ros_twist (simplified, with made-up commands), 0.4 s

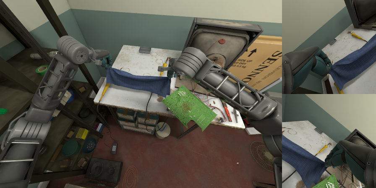R 635 -88 936, 13 -1 -99, 99 1 13, 0, tips 16 41 126, 23 53 126, 4 46 125, -12 47 122. L 651 256 937, 15 0 -99, -97 19 -14, 0, tips 14 -48 120, 22 -57 125, 4 -57 125, -13 -50 122. Base. Head 8 55. Camera 230 10 1319, 57 8 -82, 14 -99 0

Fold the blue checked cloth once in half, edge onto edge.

right_twist: {linear: {x: 0.000, y: 0.000, z: 0.001}, angular: {x: 0.00, y: 0.00, z: 0.00}}
right_gripper: {position: 0.000}
right_thumb: {thumb_x: 0.000, thumb_y: 0.000, thumb_z: 0.000}
right_index: {index_x: 0.000, index_y: 0.000, index_z: 0.000}
right_middle: {middle_x: 0.000, middle_y: 0.000, middle_z: 0.000}
right_ring: {ring_x: 0.000, ring_y: 0.000, ring_z: 0.000}
left_twist: {linear: {x: -0.002, y: 0.000, z: 0.001}, angular: {x: 0.00, y: 0.00, z: 0.00}}
left_gripper: {position: 0.000}
left_thumb: {thumb_x: 0.000, thumb_y: 0.000, thumb_z: 0.000}
left_index: {index_x: 0.000, index_y: 0.000, index_z: 0.000}
left_middle: {middle_x: 0.000, middle_y: 0.000, middle_z: 0.000}
left_ring: {ring_x: 0.000, ring_y: 0.000, ring_z: 0.000}
cmd_vel: {linear: {x: 0.000, y: 0.000}, angular: {z: 0.000}}
head: {pan: 0.00, tilt: 0.00}
